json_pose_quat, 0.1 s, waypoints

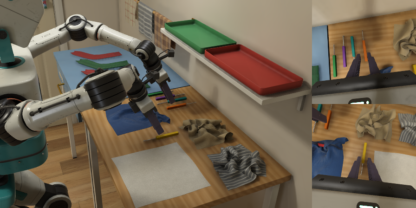R 527 -148 831, 42 0 -91, 0 -100 0, 25. L 665 42 828, 42 0 -91, 0 -100 0, 25. Base. Camera 96 -1138 1554, 34 80 -50, 92 -39 0
{"right": {"position": [0.527, -0.148, 0.831], "rotation": [0.002, -0.976, 0.001, -0.217], "gripper": 0.025}, "left": {"position": [0.665, 0.042, 0.828], "rotation": [0.000, -0.976, 0.001, -0.217], "gripper": 0.025}, "base": [0.000, 0.000, 0.000]}

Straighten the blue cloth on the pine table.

{"right": {"position": [0.524, -0.138, 0.832], "rotation": [0.001, -0.976, -0.001, -0.216], "gripper": 0.028}, "left": {"position": [0.660, 0.040, 0.829], "rotation": [0.001, -0.981, 0.001, -0.194], "gripper": 0.028}}
